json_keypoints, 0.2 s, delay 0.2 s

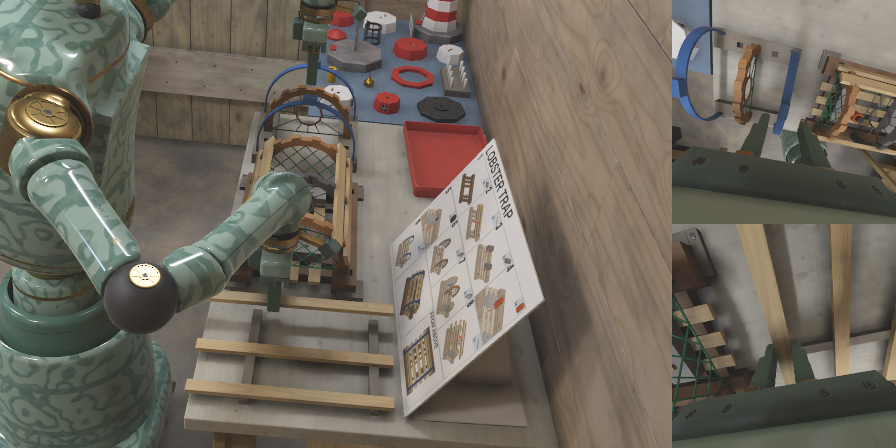R 456 -233 51, 0 -1 -100, 2 -100 1, 21. L 479 271 220, 0 0 -100, 0 -100 0, 40. Base. Camera 506 -1212 956, 3 80 -60, 100 3 9
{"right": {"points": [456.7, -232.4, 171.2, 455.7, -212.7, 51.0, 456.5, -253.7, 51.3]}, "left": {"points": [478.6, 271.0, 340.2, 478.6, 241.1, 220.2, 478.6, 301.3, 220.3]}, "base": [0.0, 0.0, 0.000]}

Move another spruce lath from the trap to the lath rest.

{"right": {"points": [455.8, -232.9, 140.9, 455.9, -222.9, 20.9, 455.9, -242.9, 20.9]}, "left": {"points": [478.4, 271.1, 340.1, 478.5, 241.2, 220.1, 478.5, 301.5, 220.2]}}
